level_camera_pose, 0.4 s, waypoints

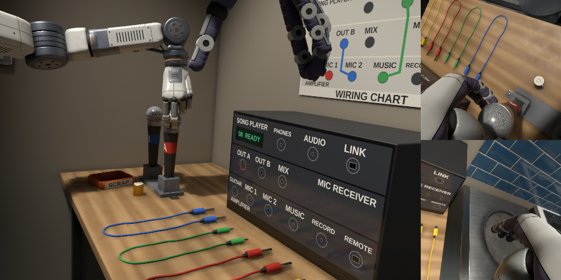R 44 -16 386, 0 100 0, 100 0 4, 96, tips 15 -12 123, 21 106 124, 4 106 125, -13 107 122, -28 104 102. L -98 117 977, 3 89 46, -9 -46 88, 46, tips 15 -16 125, 25 -77 126, 6 -77 125, -10 -40 60, -21 -40 54. Camera 334, 1 17 98, 100 -6 0
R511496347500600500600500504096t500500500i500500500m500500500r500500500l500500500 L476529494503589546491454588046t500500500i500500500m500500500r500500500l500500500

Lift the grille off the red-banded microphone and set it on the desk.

L476529494465589531425454548031t501488498i499506499m500507498r500498496l500499497
